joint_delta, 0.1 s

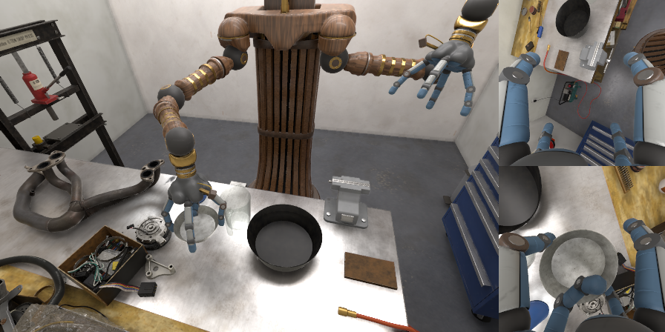R joints 25 84 -79 65 75 -82 109, 927 -130 193, 27 10 -96, 35 -94 0, 135, tips 0 -78 179, 109 0 179, 0 77 180, 26 0 113. L joints 98 79 -46 117 109 -104 82, 461 546 447, 42 -29 -86, -52 -85 3, 195, tips 0 110 179, 110 0 179, 0 -110 179, -110 0 179. Torso joints 378. Camera 1365 212 856, -73 -24 -64, -26 96 -7

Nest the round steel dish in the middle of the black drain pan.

R498499501511497497512485t500505500i500500500m500492500r500500501 L501500500500500500499500
